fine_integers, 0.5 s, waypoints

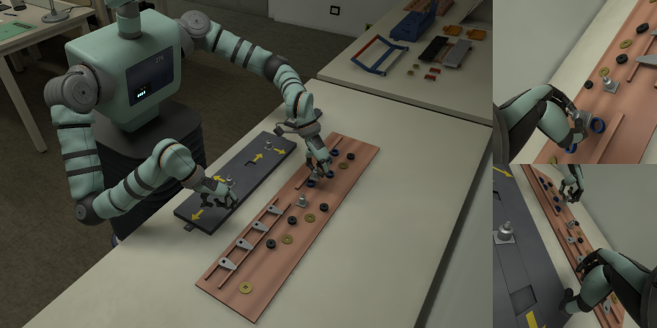R 497 -169 46, 0 1 -100, 91 42 0, 22, tips 13 15 90, 13 63 92, 6 36 62. L 646 89 48, 0 -2 -100, -96 29 0, 6, tips 15 -25 90, 15 -51 92, 5 -37 56. Base. Camera 991 -681 795, -47 60 -65, 81 58 -5
49666,-16896,4647,-16880,-26429,-94,2166,1317,1543,9047,1341,6325,9185,568,3615,6189,64577,8869,4794,18624,-25156,225,624,1453,-2505,9024,1493,-5109,9175,527,-3670,5598,0,0,0

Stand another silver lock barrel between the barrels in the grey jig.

49643,-16865,4671,-16887,-26432,-89,2146,1311,1538,9045,1335,6333,9182,569,3628,6135,52679,7063,4967,16707,-25630,426,0,1521,-3079,8799,1595,-4549,8919,528,-3775,5280,-13,16,1
